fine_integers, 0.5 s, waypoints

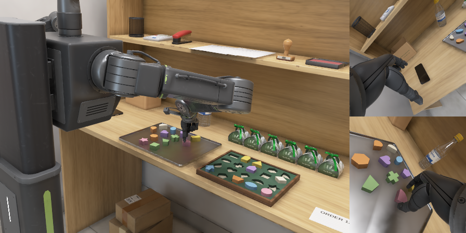R 509 -68 42, 0 0 -100, 87 49 0, 29, tips 12 11 105, 12 67 106, 5 37 62, -8 34 55, -18 33 50. L 361 414 281, 0 0 -100, -100 0 0, 81, tips 13 10 103, 18 -89 104, 3 -90 105, -11 -90 102, -24 -88 86. Base. Camera -454 -818 552, 72 61 -33, 66 -75 5
50932,-6777,4172,15805,27149,-50,2876,1221,1063,10486,1245,6728,10571,544,3669,6227,-820,3384,5524,-1758,3331,4971,36073,41426,28116,22192,-22195,-5,8060,1266,1035,10330,1772,-8904,10425,336,-8954,10525,-1054,-9012,10210,-2364,-8789,8573,0,0,0

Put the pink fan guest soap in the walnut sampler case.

50969,-6979,3554,15806,27148,-50,2342,1221,1563,10486,1245,6228,10571,545,3673,6210,-823,3403,5500,-1761,3282,5047,36088,41437,28108,22190,-22194,-4,8060,1266,1035,10330,1772,-8904,10425,336,-8954,10525,-1054,-9012,10210,-2364,-8789,8573,-6,-14,-1
